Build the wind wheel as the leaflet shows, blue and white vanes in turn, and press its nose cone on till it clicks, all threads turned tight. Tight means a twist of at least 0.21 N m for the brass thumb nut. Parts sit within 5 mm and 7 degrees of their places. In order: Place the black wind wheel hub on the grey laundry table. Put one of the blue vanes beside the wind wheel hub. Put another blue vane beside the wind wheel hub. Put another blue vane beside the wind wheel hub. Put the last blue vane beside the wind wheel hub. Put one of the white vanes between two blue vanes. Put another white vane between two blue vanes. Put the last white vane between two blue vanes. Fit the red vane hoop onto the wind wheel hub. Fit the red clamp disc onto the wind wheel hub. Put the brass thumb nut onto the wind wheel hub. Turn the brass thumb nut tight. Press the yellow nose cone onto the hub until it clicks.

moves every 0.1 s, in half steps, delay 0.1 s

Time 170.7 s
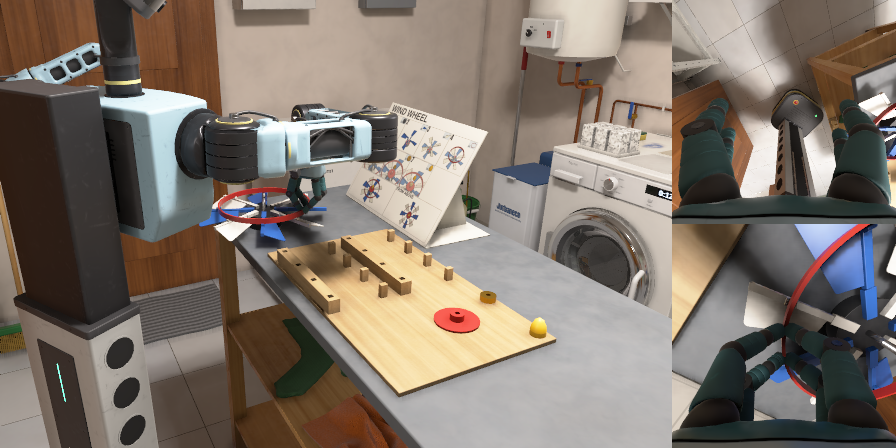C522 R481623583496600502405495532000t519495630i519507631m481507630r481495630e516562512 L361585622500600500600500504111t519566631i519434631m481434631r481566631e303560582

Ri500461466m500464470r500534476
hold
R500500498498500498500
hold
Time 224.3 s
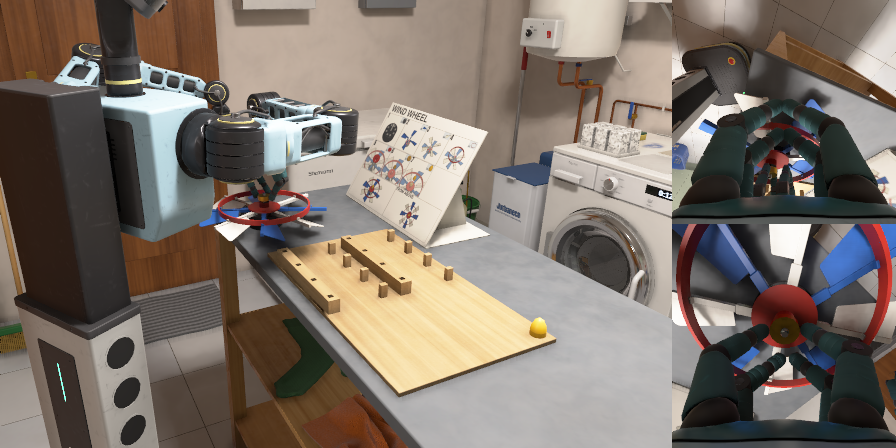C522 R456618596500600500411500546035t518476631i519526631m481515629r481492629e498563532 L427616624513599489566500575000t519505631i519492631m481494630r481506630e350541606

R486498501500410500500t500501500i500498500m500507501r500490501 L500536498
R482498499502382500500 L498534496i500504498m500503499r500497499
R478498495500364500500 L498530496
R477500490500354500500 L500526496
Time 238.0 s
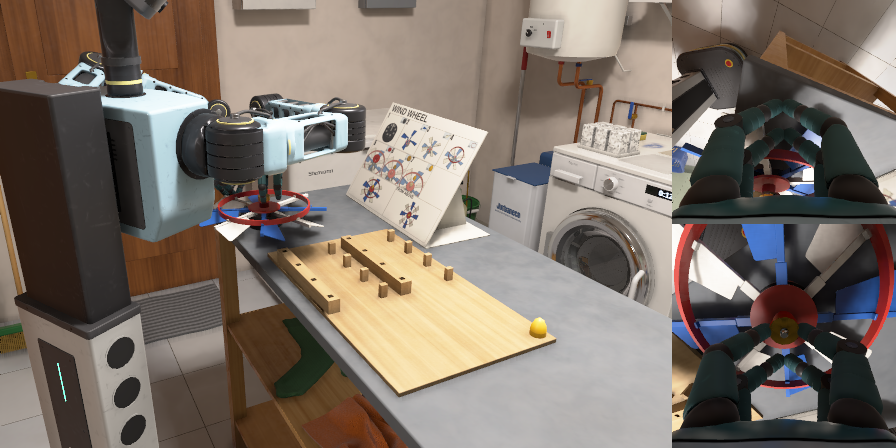C522 R458619592500600500505500600023t519481630i519520631m481507627r481494627e502561529 L427627624513599488566500575000t519505630i519492630m481494631r481507631e352546608

R490498475500654500500t500506498i500488496m500504501r500497501
R485498477500658500500t500505499i500490497m500505502r500495502
R481498481500658500500t500504499i500491498m500505502r500495502
R477498486500660500500 Li500504499m500503498
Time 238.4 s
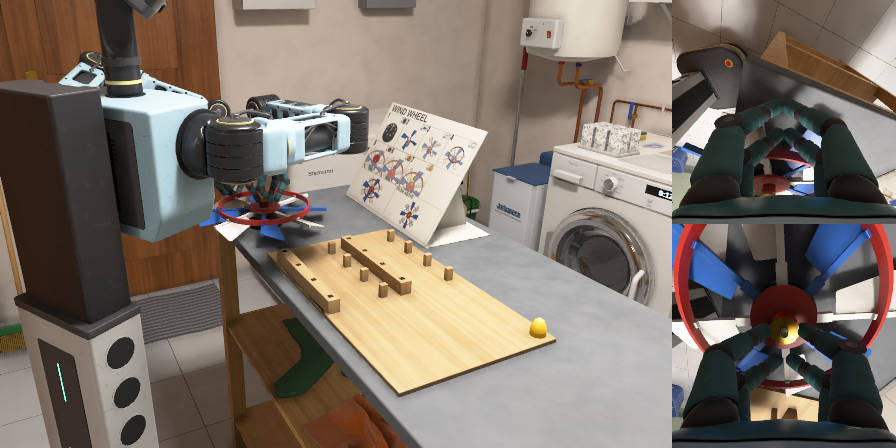C522 R457619588500600500576500565024t518480631i519520631m481510628r481490628e503562528 L427627624513599489566500575000t519505630i519492630m481494631r481507631e352546608

R477498490500660500500i500492498
R476498496500660500500
R476498500500660500500m500501500
R478498507500660500500
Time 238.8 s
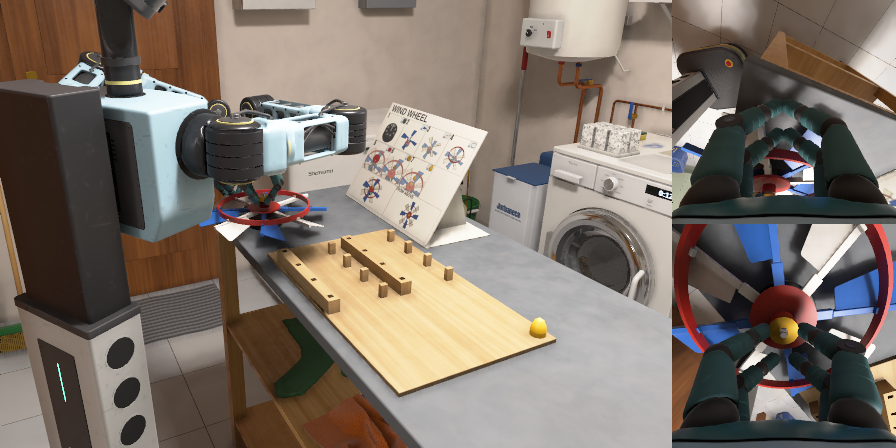C522 R453619587500600500599500486025t518480631i519520631m481513629r481487629e502562529 L427627624513599489566500575000t519505630i519492630m481493630r481506630e352546608

R479500511500660500500
R483500515500658500500
R487498517500658500500t500506498i500491497m500499499r500501499
R493498520502658500500i500490497m500498499
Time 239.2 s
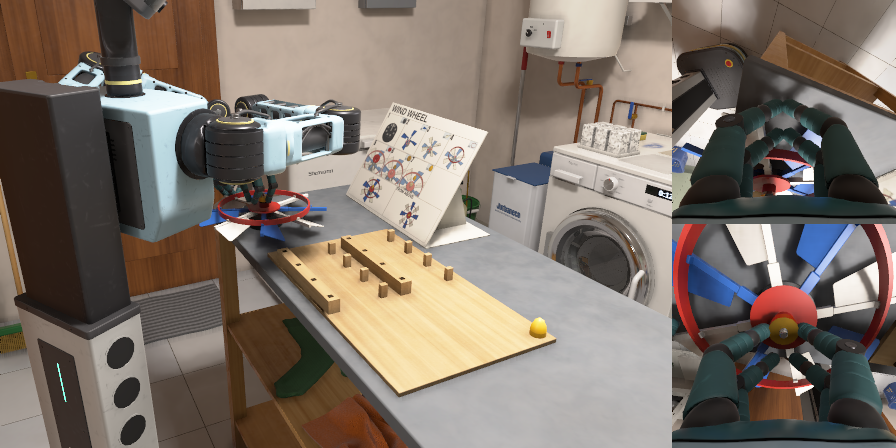C522 R450619590500600499555499416025t518480631i519520631m481513629r481487629e499563531 L427627624513599489566500575000t519505630i519492630m481493630r481506630e352546608

R497498522502660500500r500502499
R503498522500660500500t500507498i500489496m500497499r500502499
R507498520500660500500t501508498i500487496m500497499r500503499
R513498519500660500500
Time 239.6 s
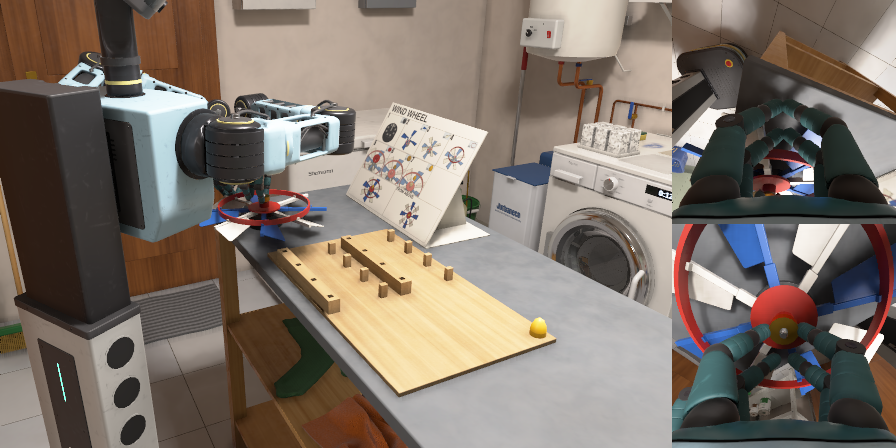C522 R449619593500600500474500404024t518480631i519520631m481511628r481489628e497564533 L427627624513599489566500575000t519505630i519492630m481493630r481506630e352546608

R517498515500660498500i500488496e496496502
R521498511500660500500t500507498i500489496m500500501r500500501e500496500
R524498506500658500500t500506499i500490497m500502501r500498501
R524498502500654500500t500505499i500491497m500503501r500497501
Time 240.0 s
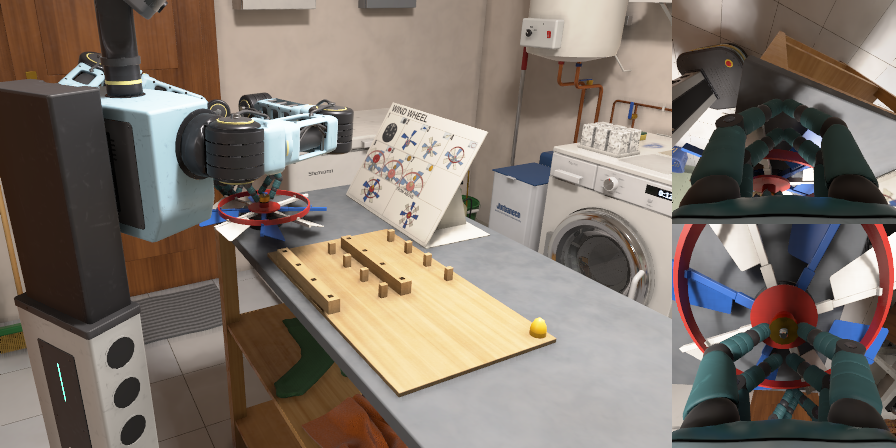C522 R451619596500600500410500457024t519480631i519520631m481510628r481491628e496563533 L427627624513598488566500575000t519505630i519492630m481493630r481506630e352546608

R524498498500646500500i500492498m500503501r500497501
R520500493500622500500t500504499i500494498m500504501r500496501
R514500493500592500500t500503499m500504501r500496501 Lr500497499
R509498493500558500500i500494498
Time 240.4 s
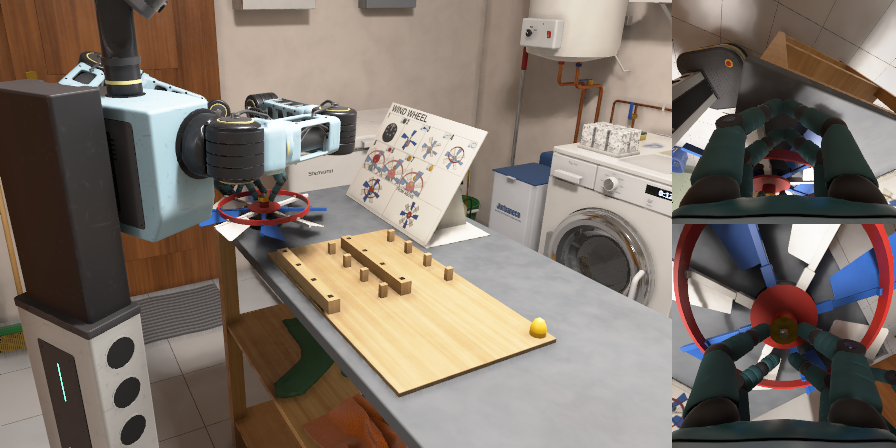C522 R455619597500600500404500529025t518480631i519521632m481513629r481487629e497563532 L427627624513599488566500575000t519505630i519492630m481493630r481506630e352546608

Rt500504499i500493498m500501500r500499500
R502498496t500506498i500490497m500497499r500503499
Rt500508498i500488496m500495498r500506498
Ri500487496m500495498
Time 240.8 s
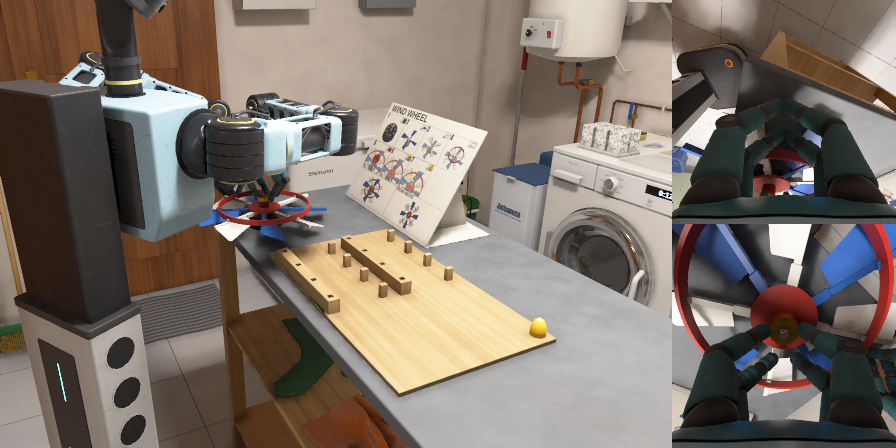C522 R456619596500600500411500546025t518480631i519521631m481514629r481486629e498564532 L427627624513599488566500575000t519505630i519492630m481493630r481506631e352546608

Rm500496499
Rt500506498i500490497m500498500r500501500
Rt500502499i500496499m500501500r500499500
Rt500499500i500501500m500503501r500497501
Rt500497500i500503500m500505501r500495501
Rt500495500i500505500m500507501r500494501
Rt500493500i500507500m500511502r500488502
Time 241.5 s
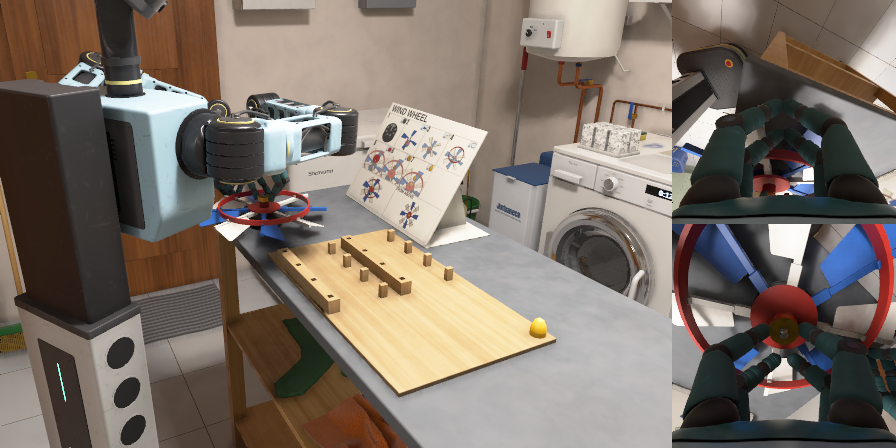C522 R456619596500600500411500546027t518479631i519522632m481511628r481489628e498564532 L427627624513599489566500575000t519505630i519492630m481493630r481506631e352546608

Rt500495500i500504500m500511502r500488502
Rt500498500m500509502r500490502
Rm500506501r500494501
Rr500496501
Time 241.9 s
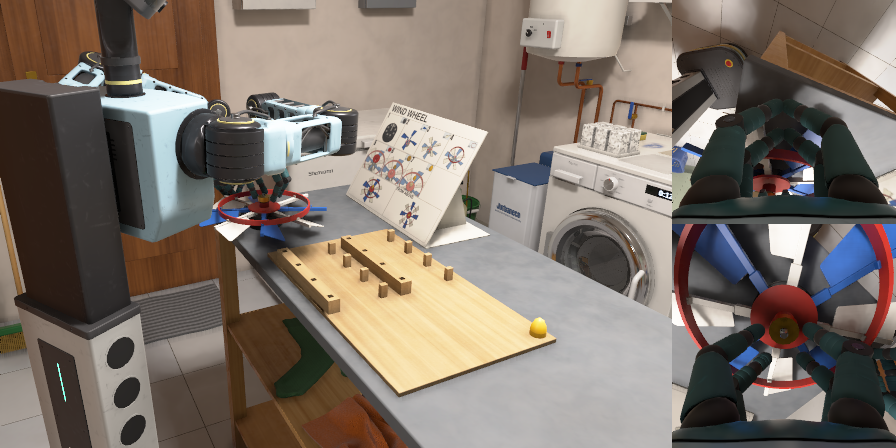C522 R456619596500600500411500546039t518473631i519527632m481523630r481477630e498564532 L427627624513599489566500575000t519505630i519492630m481493630r481506631e352546608

Rm500503500
R498500498500488500500
R496500500500472500500 Li500503499
R492500499500440500500 Lm500504499
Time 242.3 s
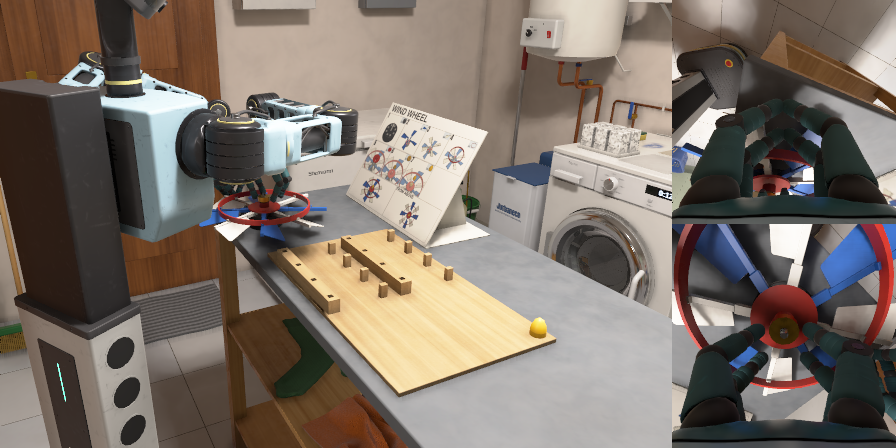C522 R456619596500600500411500545038t518473631i519527632m481527631r481473631e498564532 L427627624513599489566500575000t519505630i519492630m481493630r481506631e352546608

R486498499500408500500
R480498499500380500500
R478498497500362500500
R476498492500354500500
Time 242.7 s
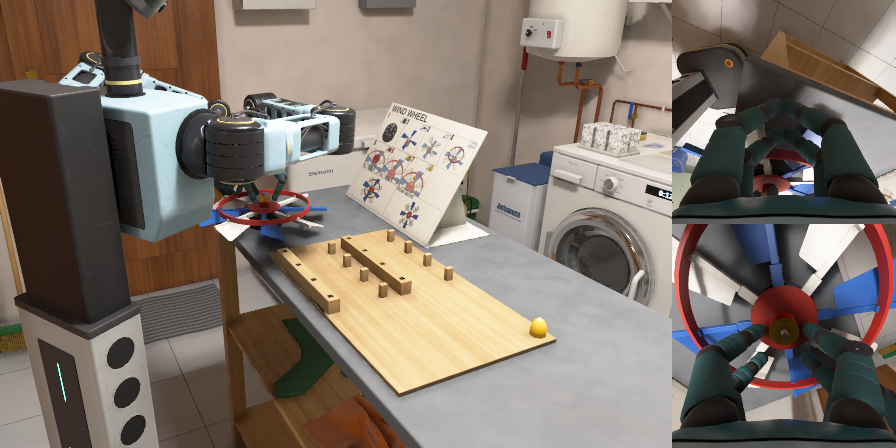C522 R453619597500600500400500497038t518473631i519527632m481527631r481473631e497563533 L427627624513599489566500575000t519505630i519492631m481493631r481507631e352546608

R479498487502348500500
R481498483502348500500
R485500479500346500500
R490500475500346500500
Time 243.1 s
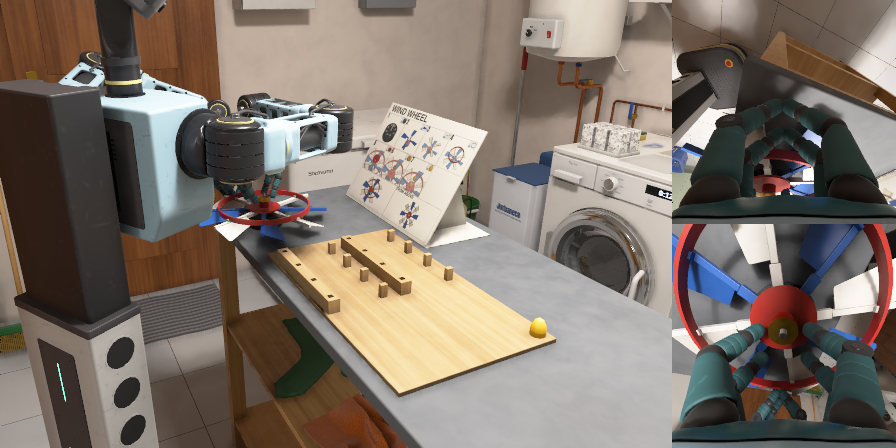C522 R450619595500600500432500426038t518473631i519527632m481527631r481473631e496563533 L427627624513599488566500575000t519505630i519492631m481493631r481507631e352546608

R492498473500346500500
R498498474500346500500
R504498472500346500500
R508500474500346500500
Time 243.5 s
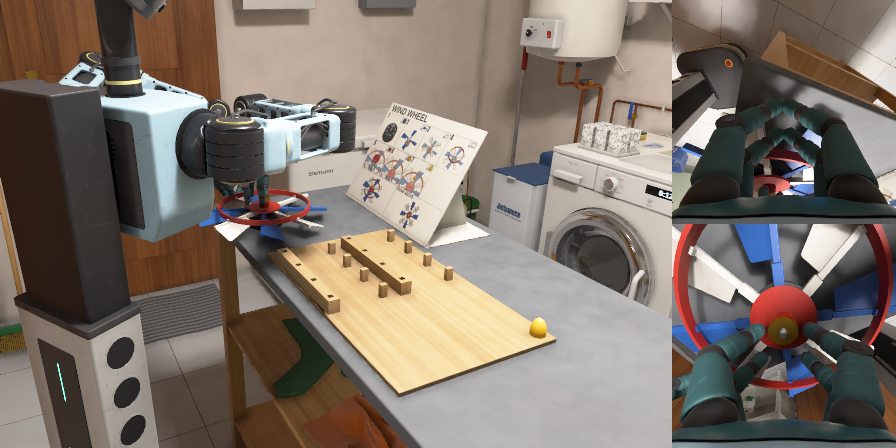C522 R449619592500600500508500400038t518473631i519527632m481527631r481473631e497563533 L427627624513598488566500575000t519505630i519492631m481493631r481507631e352546608

R512500477500346500500
R515500479500346500500
R519498481500346500500
R523498487500348500500
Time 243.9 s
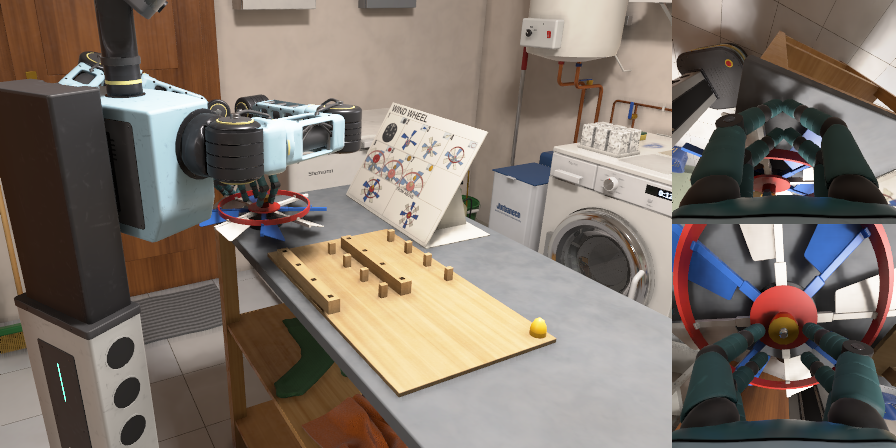C522 R451619588500600500579500438038t518473631i519527632m481527631r481473631e500562531 L427627624513598488566500575000t519505630i519492631m481493631r481507631e352546608

R525498492500346500500
R524500496500346500500
R524500502500346500500
R522500505500346500500
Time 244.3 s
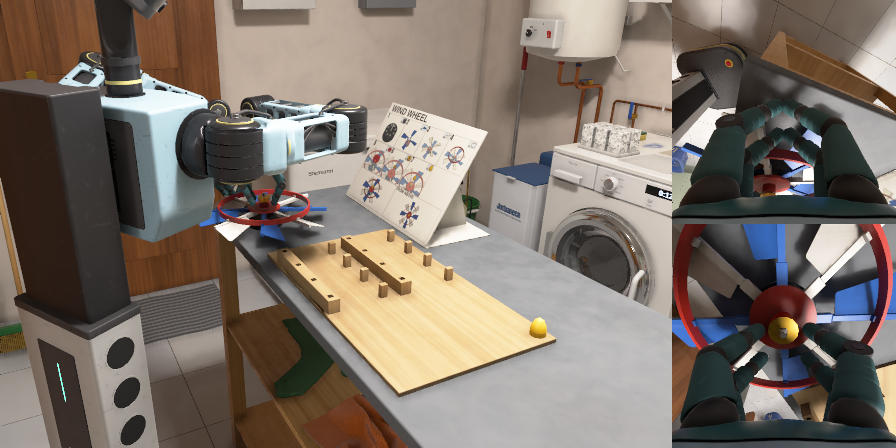C522 R454619587500600500599500516038t518473631i519527632m481527631r481473631e503562528 L427627624513599488566500575000t519505630i519492631m481493631r481507631e352546608

R521498511500346500500
R517498515500346500500 Li500504498
R513498517500348500500
R509498519500352500500
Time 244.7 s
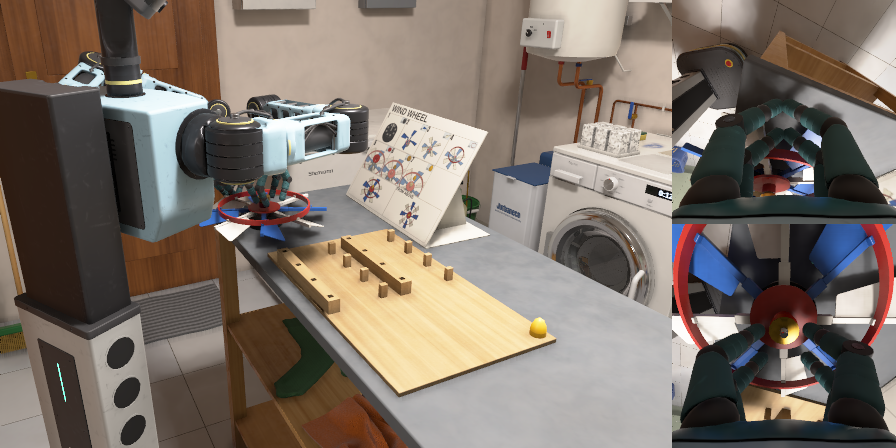C522 R457619589500600500556500583038t518473631i519527632m481527631r481473631e503562528 L427627624513599489566500575000t519505630i519492630m481493631r481507631e352546608

R505500518500360500500
R503500516500382500500
R499500512500412500500
R500498506502444500500
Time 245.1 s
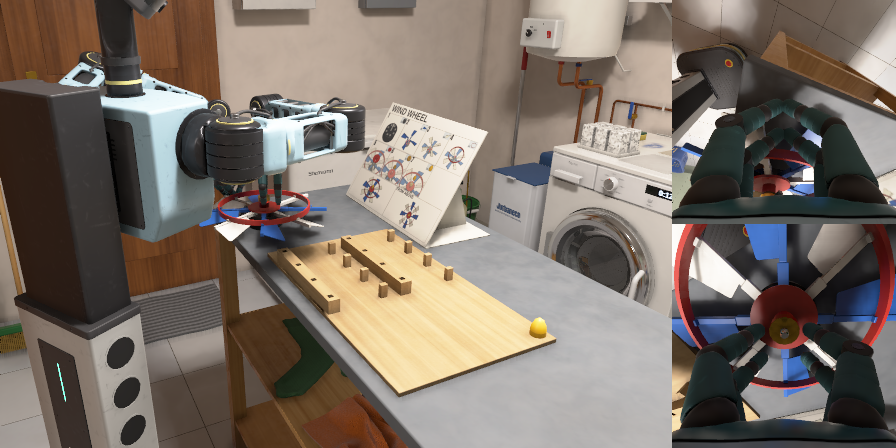C522 R458619593500600500488500599038t518473631i519527632m481527631r481473631e502561529 L427627624513599489566500575000t519505630i519492630m481493631r481507631e352546608

hold
hold
hold
hold
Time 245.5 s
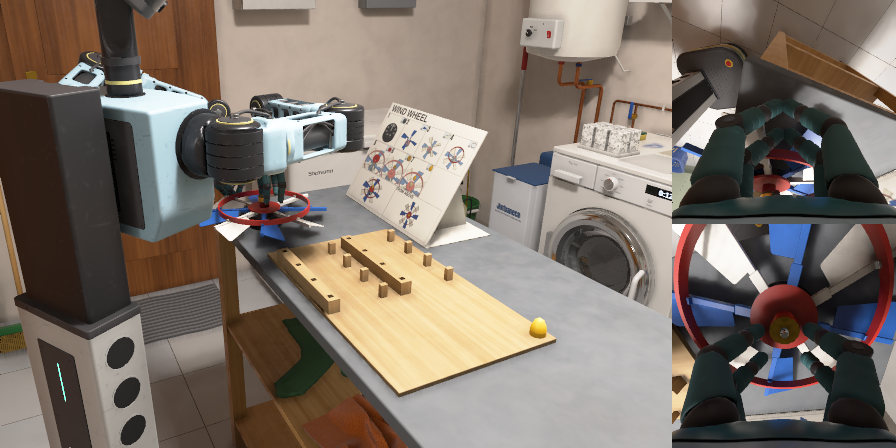C522 R458619593500600500470500595038t518473631i519527632m481527631r481473631e501561530 L427627624513599489566500575000t519505630i519492630m481493631r481507631e352546608

hold
Rt501505500i500494500m500496500r500505500
hold
Rt500505500i500494500m500495500r500506500
Rt500505500i500495500m500496500r500505500
Ri500499499m500496500r500504500
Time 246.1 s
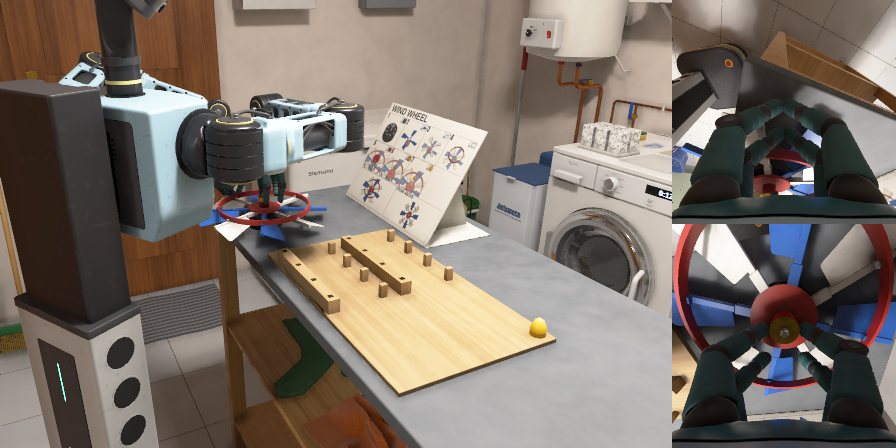C522 R458619593500600500470500595029t519477631i519522632m481524631r481478631e501561530 L427627624513599489566500575000t519505630i519492630m481493631r481507631e352546608

Rt500501500i500497499m500499500r500501500
Rt500506497i500487495m500490497r500510496
Rt500513495i500477491m500481493r500520492 Li500503498
Rt500515494i500474489m500479491r500522490 Li500503498
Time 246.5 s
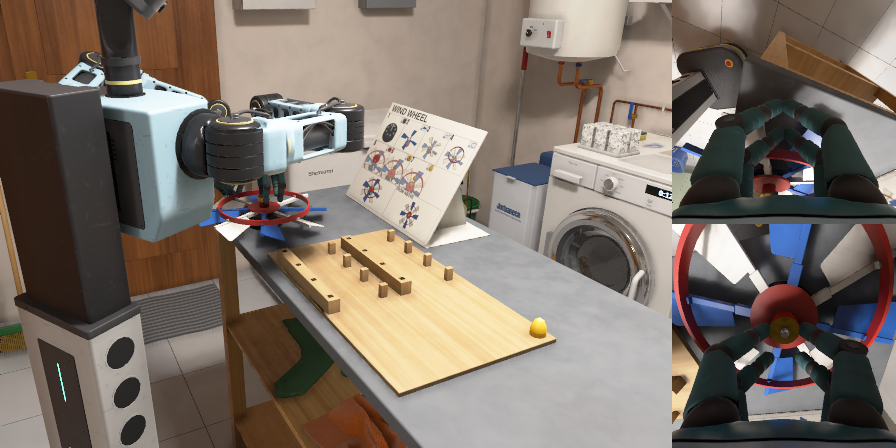C522 R458619593500600500470500595026t519480631i519521631m481520630r481482631e501561530 L427627624513599489566500575000t519505630i519492630m481493631r481507631e352546608

R500498496500504500500i500475490m500485494r500515493 Li500503499
R500498494500510500500t500513496i500478492m500495498r500505498
R501498490500534500500t500511497i500481494m500498500r500502500
R501498486500562500500t500510497i500483494m500499500r500500501
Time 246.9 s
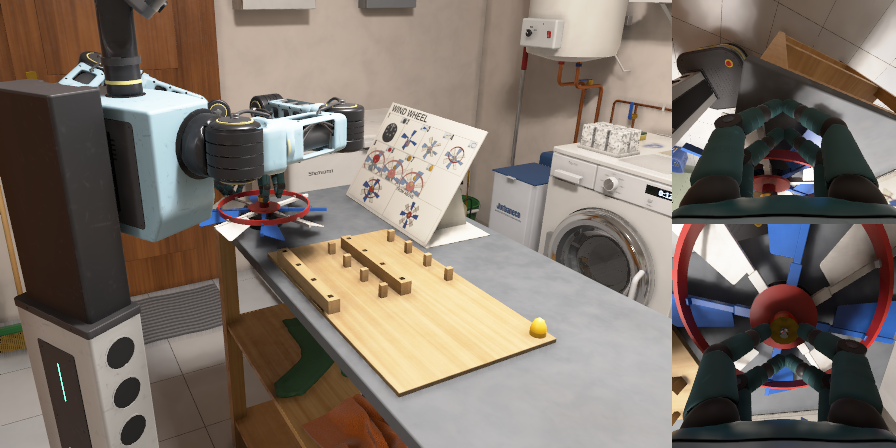C522 R458619593500600500472500596023t519481630i519520631m481507626r481495626e501561530 L427627624513599488566500575000t519505630i519492630m481493631r481507631e352546608

R499498482500598500500t500508498i500485495m500501501r500499501
R498500476500626500500t500506498i500487496m500503501r500497501
R494500476500644500500t500505499i500489497m500505502r500495502
R490500475500654500500t500504499i500491498m500506502r500494502
